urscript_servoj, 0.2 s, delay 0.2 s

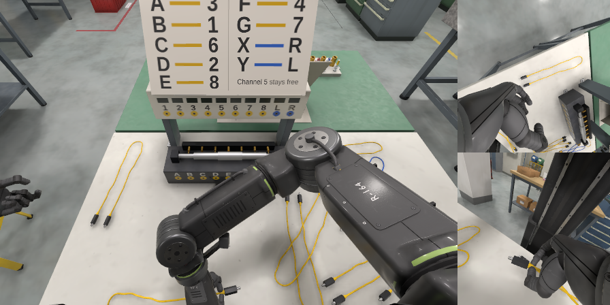R joints 70 -5 -114 108 99 -80 -67, 164 19 103, 13 -32 -94, -99 -12 -10, 0, tips 15 29 90, 16 43 92, 6 38 53, -9 35 47, -18 35 43. L joints 38 104 -72 96 152 -56 69, 363 443 236, 36 -92 -16, -1 -17 98, 23, tips 13 -15 90, 14 -64 91, 5 -36 63, -8 -34 56, -18 -33 50. Torso joints 863. Base. Head 0 53. Camera 127 4 675, 61 0 -80, 0 -100 0
servoj([1.2229, -0.0795, -1.9983, 1.8849, 1.7356, -1.4050, -1.1662]) # right
rq_move(255) # right
set_thumb([0.015, 0.029, 0.090]) # right
set_index([0.016, 0.043, 0.092]) # right
set_middle([0.006, 0.038, 0.053]) # right
set_ring([-0.009, 0.035, 0.047]) # right
set_little([-0.018, 0.035, 0.043]) # right
servoj([0.6681, 1.8212, -1.2545, 1.6807, 2.6612, -0.9818, 1.2097]) # left
rq_move(181) # left
set_thumb([0.013, -0.015, 0.090]) # left
set_index([0.014, -0.064, 0.091]) # left
set_middle([0.005, -0.036, 0.063]) # left
set_ring([-0.008, -0.034, 0.056]) # left
set_little([-0.018, -0.033, 0.050]) # left
set_torso([0.863])
set_base([0.000, 0.000, 0.0000])
set_head([-0.0016, 0.9187])

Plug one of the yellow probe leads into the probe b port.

servoj([1.3645, -0.0486, -1.8981, 2.0525, 1.6314, -1.3967, -1.3028]) # right
set_thumb([0.016, 0.038, 0.086]) # right
set_index([0.018, 0.035, 0.087]) # right
set_middle([0.006, 0.038, 0.052]) # right
set_ring([-0.008, 0.036, 0.047]) # right
set_little([-0.018, 0.035, 0.042]) # right
servoj([0.6674, 1.8195, -1.2556, 1.6804, 2.6603, -0.9794, 1.2091]) # left
rq_move(182) # left
set_thumb([0.014, -0.015, 0.090]) # left
set_index([0.014, -0.065, 0.091]) # left
set_ring([-0.008, -0.034, 0.055]) # left
set_little([-0.018, -0.033, 0.051]) # left
set_torso([0.864])
set_base([0.000, 0.000, -0.0001])
